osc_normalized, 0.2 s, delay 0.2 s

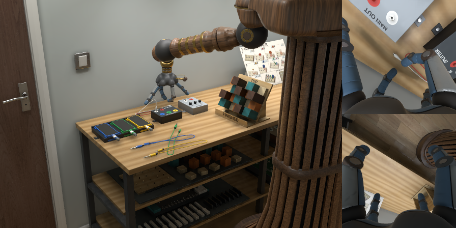R 411 -497 283, 0 0 -100, 0 100 0, 195, tips 0 -110 179, 109 0 179, 0 109 179, -109 0 179. L 812 329 41, 0 1 -100, -98 -18 0, 23, tips 0 21 163, 146 0 158, 0 -21 163, -144 0 159. Base. Camera -1331 1166 938, 85 -34 -39, -38 -93 -1

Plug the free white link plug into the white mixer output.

[-0.001, 0.002, 0.002, 0.000, 0.000, 0.000, -1.00, 0.000, 0.000, 0.000, 0.000, 0.000, 0.000, 0.000, 0.000, 0.000, 0.000, 0.000, 0.000, 0.004, -0.044, -0.045, -0.009, -0.003, -0.014, 0.76, 0.000, 0.000, 0.000, 0.000, 0.000, 0.000, 0.000, 0.000, 0.000, 0.000, 0.000, 0.000, 0.000, 0.000, 0.000]
